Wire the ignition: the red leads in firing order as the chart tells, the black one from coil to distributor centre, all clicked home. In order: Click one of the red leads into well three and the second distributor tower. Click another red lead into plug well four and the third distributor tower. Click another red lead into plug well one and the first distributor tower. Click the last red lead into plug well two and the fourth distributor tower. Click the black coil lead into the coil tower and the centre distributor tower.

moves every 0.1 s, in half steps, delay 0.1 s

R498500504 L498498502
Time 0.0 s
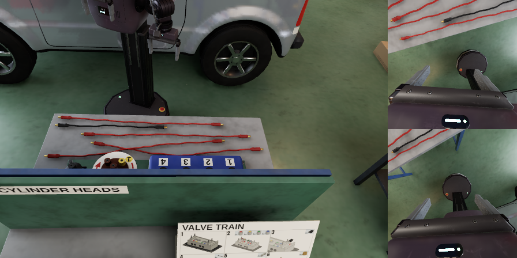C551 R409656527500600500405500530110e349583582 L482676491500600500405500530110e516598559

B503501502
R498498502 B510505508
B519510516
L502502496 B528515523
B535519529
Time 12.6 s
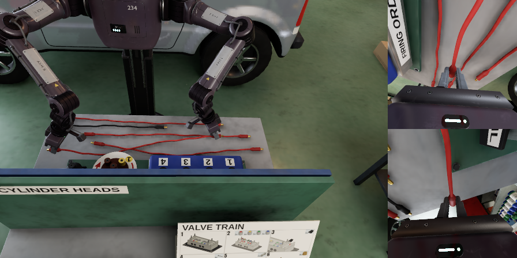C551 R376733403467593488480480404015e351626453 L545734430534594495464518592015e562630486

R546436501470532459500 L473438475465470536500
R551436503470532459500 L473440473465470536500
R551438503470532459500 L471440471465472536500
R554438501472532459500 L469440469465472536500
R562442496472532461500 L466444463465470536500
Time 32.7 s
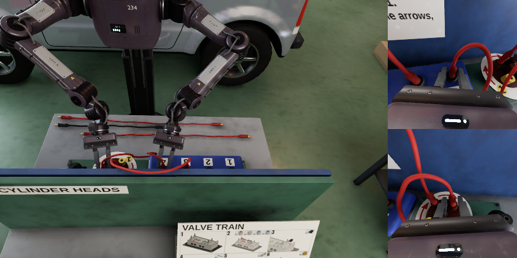C551 R436713368517558420402500479026e362630449 L488715373482557420402500522026e555646477

L498498502
R498498504 L498498504
R495492513502498502500e500492500 L501492512504502496500
R492486523507494505500e498480500 L506486523505506493500
R490484539511488513500 L516482539511510489500
R485484554514484521500 L530484553516514480500
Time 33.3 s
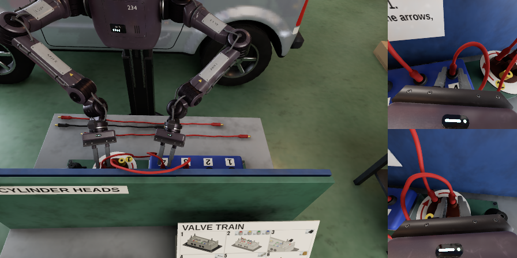C551 R434711372518562424404496474026e360626450 L490713378482562424404504526026e557643480

R478484565521478526500 L547484566521520474500
R473488573526474534500e491454513 L562488574527526467500
R467496576528470539500e503454510 L576496577530530463500
R465506576532468541500e511460507 L586504578534530460500
R464510576534468541500e519464504 L592508577536530460500
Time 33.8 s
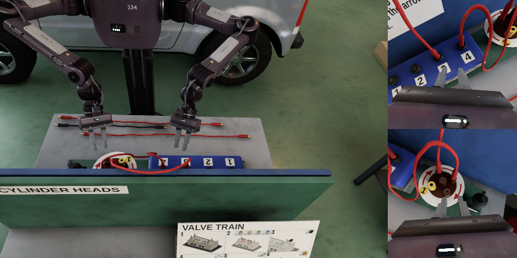C551 R428709390513581443416478450026e357616453 L506711396487581443415521549026e563636489

R462512576533466543500 L596512577536532460500
R459516574533466543500 L598516576534532460500e503482508
R459522574532468541500 L600520576534530460500e500484502
R457530575532468541500 L604524576534530460500
R457538573530468539500 L604530574532530461500
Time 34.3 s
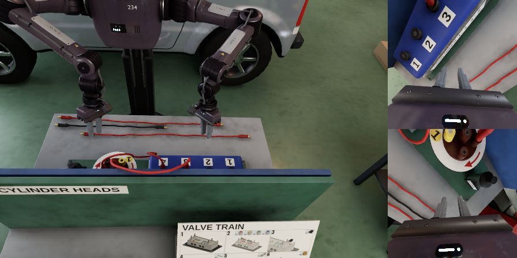C551 R417714410491595472448471419026e364608453 L533716416508596473444527578026e566631495

R455542569530468539500 L606536574532528461500
R455546569530470539500e565516483 L608540571532528461500
R456550561528470537500 L605544564530528463500
R457550553528472535500 L602546556529528465500
R462550540525474532500 L591546545527524467500e492508479
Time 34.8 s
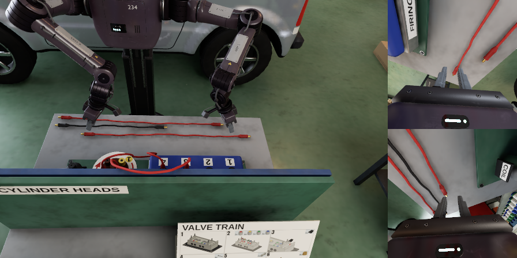C551 R404728429458591493488487402026e382614448 L566729436541591497480513597026e567634497

R467548530521478528500 L578544532523520472500e487508473
R474542517516484520500 L558536518516516478500e491512475
R481534508512488515500 L539530512511512485500e492510477
R488522505 L521520506505506491500
R494512505500498502500 L508510503502502496500
